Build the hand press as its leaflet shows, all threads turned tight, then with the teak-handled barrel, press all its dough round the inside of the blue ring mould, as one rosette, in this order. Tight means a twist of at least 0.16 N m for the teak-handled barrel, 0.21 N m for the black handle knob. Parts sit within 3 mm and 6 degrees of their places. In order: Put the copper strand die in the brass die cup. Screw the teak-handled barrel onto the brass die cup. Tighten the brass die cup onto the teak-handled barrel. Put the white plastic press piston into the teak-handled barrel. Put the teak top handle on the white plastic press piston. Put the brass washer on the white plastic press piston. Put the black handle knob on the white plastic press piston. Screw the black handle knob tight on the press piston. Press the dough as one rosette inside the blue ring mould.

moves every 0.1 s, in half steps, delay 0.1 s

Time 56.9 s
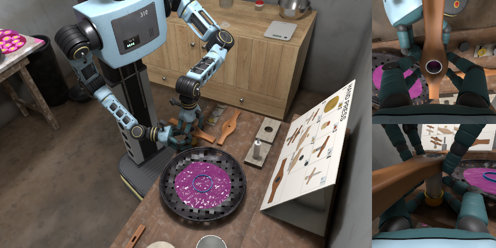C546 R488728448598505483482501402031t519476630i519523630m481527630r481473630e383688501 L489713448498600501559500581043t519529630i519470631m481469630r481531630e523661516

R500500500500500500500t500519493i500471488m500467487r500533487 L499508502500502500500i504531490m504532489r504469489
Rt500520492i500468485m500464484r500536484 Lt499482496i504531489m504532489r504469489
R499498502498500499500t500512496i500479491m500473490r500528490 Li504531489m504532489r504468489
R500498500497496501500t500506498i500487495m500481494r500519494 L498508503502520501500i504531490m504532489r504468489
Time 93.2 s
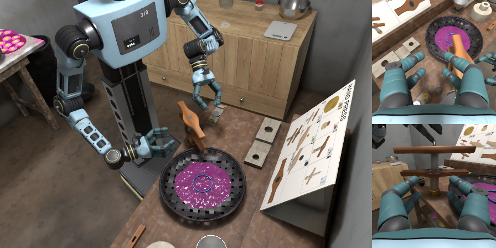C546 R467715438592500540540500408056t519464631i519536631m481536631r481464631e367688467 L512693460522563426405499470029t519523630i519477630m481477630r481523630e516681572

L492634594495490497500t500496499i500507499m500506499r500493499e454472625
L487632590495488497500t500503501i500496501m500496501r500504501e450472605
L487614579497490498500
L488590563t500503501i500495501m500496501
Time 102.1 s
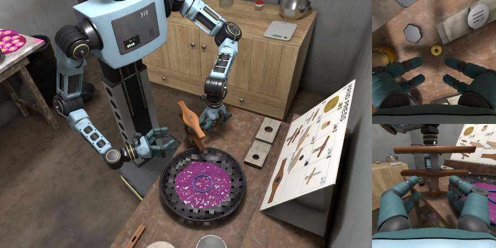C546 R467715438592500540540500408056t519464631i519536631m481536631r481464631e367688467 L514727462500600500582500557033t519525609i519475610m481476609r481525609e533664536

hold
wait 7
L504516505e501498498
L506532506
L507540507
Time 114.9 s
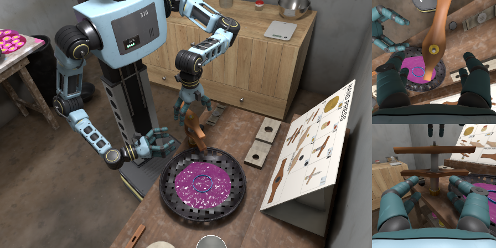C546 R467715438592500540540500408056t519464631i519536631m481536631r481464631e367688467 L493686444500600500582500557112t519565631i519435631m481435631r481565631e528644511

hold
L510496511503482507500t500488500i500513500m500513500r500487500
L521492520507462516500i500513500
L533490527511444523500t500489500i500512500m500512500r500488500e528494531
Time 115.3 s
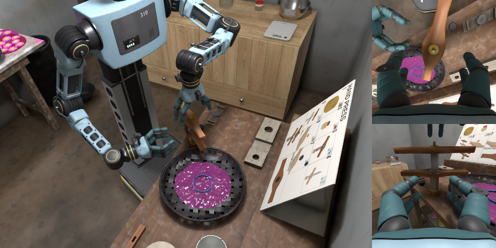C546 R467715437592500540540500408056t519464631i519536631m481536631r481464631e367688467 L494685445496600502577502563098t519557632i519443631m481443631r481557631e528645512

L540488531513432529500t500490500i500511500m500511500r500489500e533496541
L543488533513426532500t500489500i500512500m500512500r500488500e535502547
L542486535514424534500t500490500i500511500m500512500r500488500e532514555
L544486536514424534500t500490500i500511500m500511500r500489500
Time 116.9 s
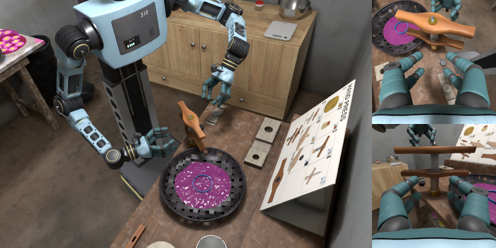C546 R467715438592500540540500408056t519464631i519536631m481536631r481464631e367688467 L512695470454569444426505567043t519530631i519471631m481471631r481529631e537656577

L496558545480432525500
L483558527484448518500
L471558508488464512500
L461556495491478506500
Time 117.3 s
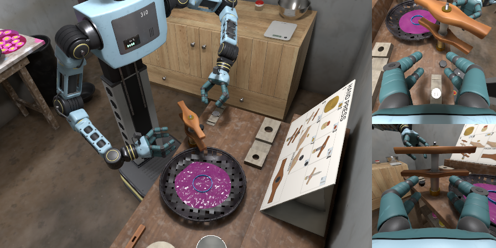C546 R467715438592500540540500408056t519464631i519536631m481536631r481464631e367688467 L511704475468559426408500540044t519530631i519470631m481471631r481530631e532653589

L459556487491484504500
L457556486492486502500
L456556485495488501500
L457554486495488501500
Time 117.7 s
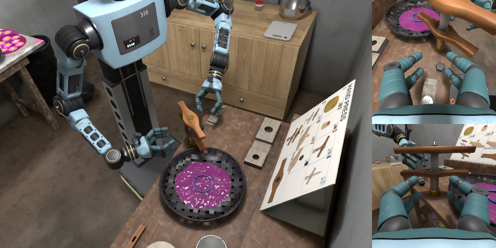C546 R467715438592500540540500408056t519464631i519536631m481536631r481464631e367688467 L504714472473555421405500532044t519530631i519470631m481471631r481530631e527661589

L462550486495490501500
L473536491497492501500
L484520495
hold
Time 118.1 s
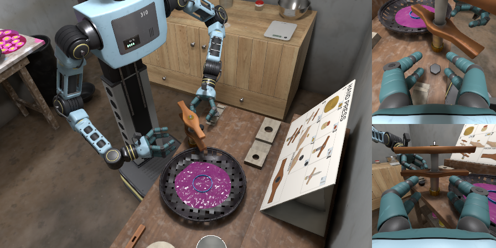C546 R467715438592500540540500408056t519464631i519536631m481536631r481464631e367688467 L500720470476553419404500528044t519530631i519470631m481471631r481530631e522669588

hold
hold
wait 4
L497498498
hold
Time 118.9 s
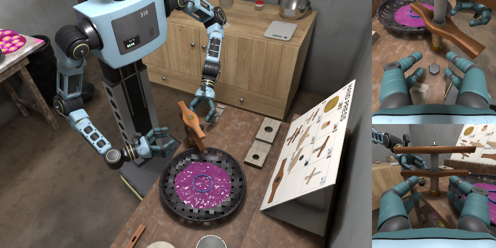C546 R467715438592500540540500408056t519464631i519536631m481536631r481464631e367688467 L500720470476553419404500528044t519530631i519470631m481471631r481530631e521669588

hold
hold
L499500502
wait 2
L494516494498500499500
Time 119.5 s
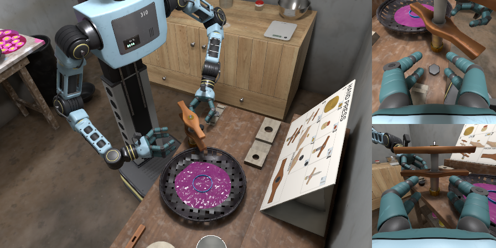C546 R467715438592500540540500408056t519464631i519536631m481536631r481464631e367688467 L499720470476553419404500528044t519530631i519470631m481471631r481530631e521670587

L491532488
L490542482
L493540481
L494528487
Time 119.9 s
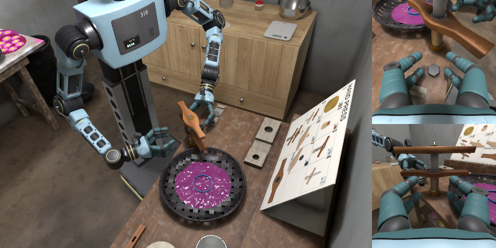C546 R467715438592500540540500408056t519464631i519536631m481536631r481464631e367688467 L498726467476553418404500528044t519530631i519470631m481471631r481530631e519673585

hold
hold
L497502501
hold
hold
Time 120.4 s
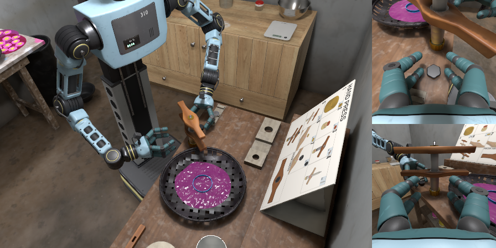C546 R467715438592500540540500408056t519464631i519536631m481536631r481464631e367688467 L498728466477553418404500528044t519530631i519470631m481471631r481530631e519674583

Lt500494500i500506500m500506500r500494500
Lt500497500i500503500m500503500r500498500
Lt500495499i500508498m500508498r500492498
Lt500495500i500506500m500506500r500495500
Lt500495500i500505500r500495500
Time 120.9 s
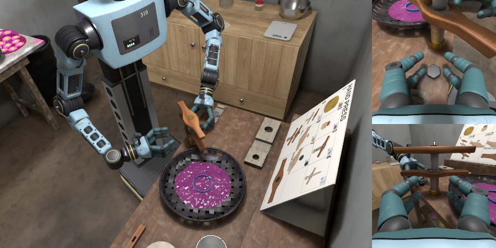C546 R467715438592500540540500408056t519464631i519536631m481536631r481464631e367688467 L498728466477553418404500528034t519525631i519476631m481476631r481525631e519674583

Lt500496501i500504501m500504501r500496501
Lt500498500i500501500m500501500r500499500
Lt500497499i500505498m500506498r500494498
Lt500494497i500510496m500512496r500489496
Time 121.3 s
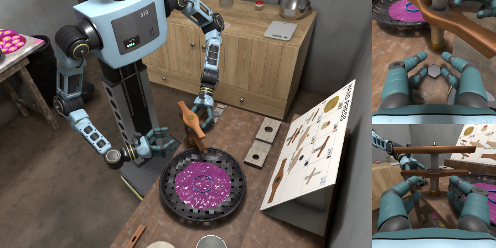C546 R467715438592500540540500408056t519464631i519536631m481536631r481464631e367688467 L498728466477553418404500528024t519520631i519480631m481479631r481523631e519674583

Lt500492497i500513495m500515495r500485495
hold
Li500506498m500514495
Li500502500
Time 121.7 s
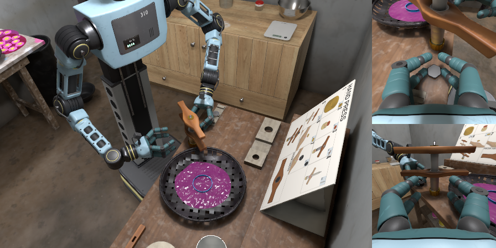C546 R467715438592500540540500408056t519464631i519536631m481536631r481464631e367688467 L498728466477553419404500528005t519513628i519492627m481480631r481522631e519674583

hold
hold
hold
L502474504
L509446505
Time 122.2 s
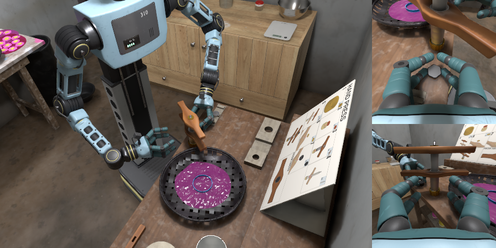C546 R467715438592500540540500408056t519464631i519536631m481536631r481464631e367688467 L498728466477553419404500528004t519513628i519493627m481480631r481522631e519674583

L525412513
L540386515500496500500
L547366500504482500500
L545354480509466501500
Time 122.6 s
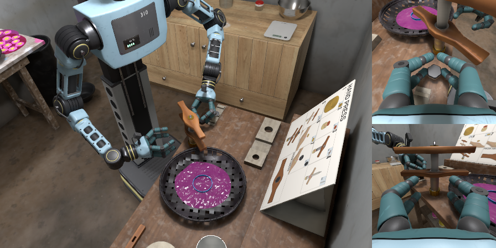C546 R467715438592500540540500408056t519464631i519536631m481536631r481464631e367688467 L502714468478553418404500526004t519513628i519493627m481480631r481522631e522668587

L540350457514448499500
L536352438515434498500e467584393
L516358423513428498500e464592337
L490372417507432500500
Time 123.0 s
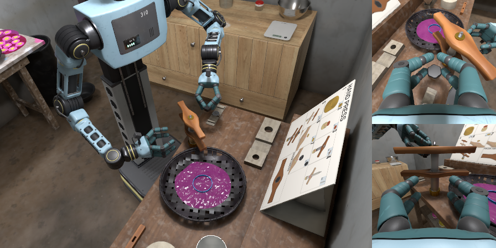C546 R467715438592500540540500408056t519464631i519536631m481536631r481464631e367688467 L509692461499560420400499501004t519512628i519493627m481480631r481522631e518678575

L442404418497452498500
L401442423488474497500
L392476439484490495500e442528411
L409496456486498496500e456518450
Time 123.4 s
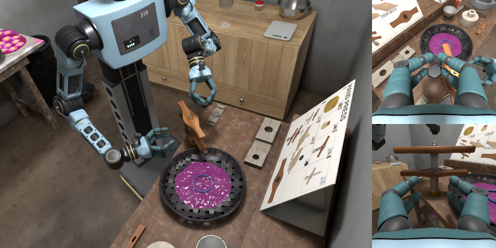C546 R467715437592500540540500408056t519464631i519536631m481536631r481464631e367688467 L498678447520558421403500476004t519512628i519493627m481480631r481522631e509687551

L442502476
L470504488
hold
hold
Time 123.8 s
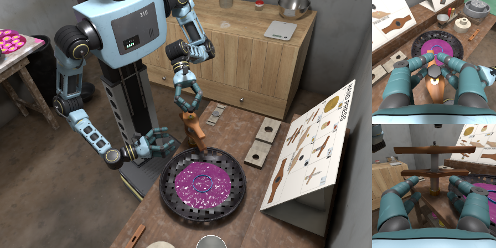C546 R467715438592500540540500408056t519464631i519536631m481536631r481464631e367688467 L491678443520555419403500476004t519512628i519493627m481480631r481522631e506688548

hold
L499498502498500499500
hold
hold
hold
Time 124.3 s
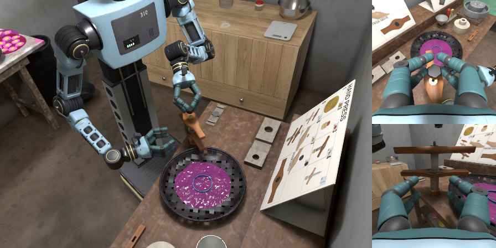C546 R467715438592500540540500408056t519464631i519536631m481536631r481464631e367688467 L491678443520555419403500476004t519512628i519493627m481480631r481522631e506688548

hold
hold
L502500504
hold
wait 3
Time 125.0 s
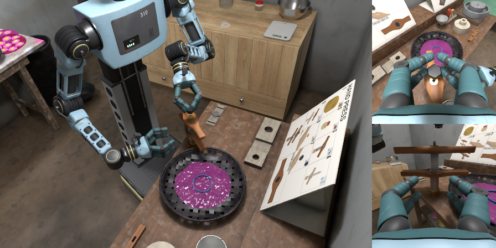C546 R467715438592500540540500408056t519464631i519536631m481536631r481464631e367688467 L491678443520554419403500476004t519512628i519493627m481480631r481522631e506688548

L498512511
L498524518498500499500
L498534522
L497534520496500500500
L498530515
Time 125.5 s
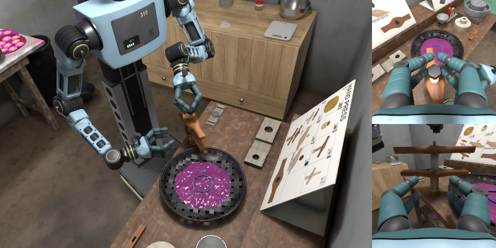C546 R467715438592500540540500408056t519464631i519536631m481536631r481464631e367688467 L491682445520554418403500476004t519512628i519493627m481480631r481522631e505689554

L498524508
L500516504500500500500
hold
hold
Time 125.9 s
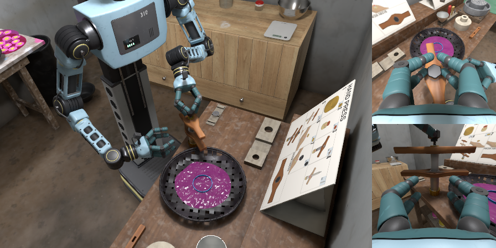C546 R467715438592500540540500408056t519464631i519536631m481536631r481464631e367688467 L491686446520553418403500476004t519512628i519493627m481481630r481521631e505689556

L499502502
hold
hold
hold
hold
